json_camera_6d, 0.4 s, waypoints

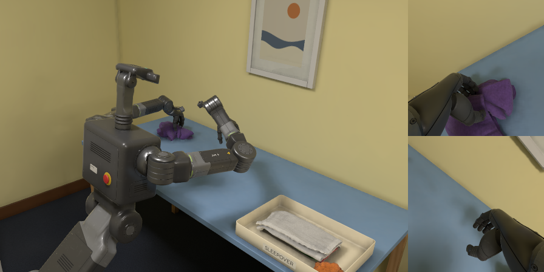R 102 16 1834, -3 92 39, 74 -24 63, 42, tips 15 18 125, 21 75 125, 4 75 125, -12 76 121, -27 78 109. L -154 -56 2338, 1 88 48, -47 43 -77, 47, tips 15 -16 124, 21 -78 125, 4 -77 125, -13 -78 121, -28 -80 110. Base. Camera 1721, 3 -92 -40
{"right": {"position": [0.102, 0.016, 1.834], "rotation": [-0.672, -0.307, 0.674, 0.740, -0.244, 0.627], "gripper": 0.042, "thumb": [0.015, 0.018, 0.125], "index": [0.021, 0.075, 0.125], "middle": [0.004, 0.075, 0.125], "ring": [-0.012, 0.076, 0.121], "little": [-0.027, 0.078, 0.109]}, "left": {"position": [-0.154, -0.056, 2.338], "rotation": [0.881, 0.217, -0.419, -0.472, 0.430, -0.769], "gripper": 0.047, "thumb": [0.015, -0.016, 0.124], "index": [0.021, -0.078, 0.125], "middle": [0.004, -0.077, 0.125], "ring": [-0.013, -0.078, 0.121], "little": [-0.028, -0.080, 0.110]}, "base": [0.000, 0.000, 0.000]}

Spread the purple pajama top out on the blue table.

{"right": {"position": [0.102, 0.016, 1.834], "rotation": [-0.672, -0.306, 0.674, 0.740, -0.244, 0.627], "gripper": 0.042, "thumb": [0.015, 0.018, 0.125], "index": [0.021, 0.075, 0.125], "middle": [0.004, 0.076, 0.125], "ring": [-0.012, 0.075, 0.121], "little": [-0.027, 0.078, 0.109]}, "left": {"position": [-0.155, -0.052, 2.339], "rotation": [0.882, 0.217, -0.419, -0.472, 0.430, -0.769], "gripper": 0.033, "thumb": [0.015, -0.023, 0.124], "index": [0.021, -0.070, 0.125], "middle": [0.004, -0.070, 0.125], "ring": [-0.013, -0.071, 0.122], "little": [-0.028, -0.075, 0.110]}, "base": [0.000, 0.000, 0.000]}
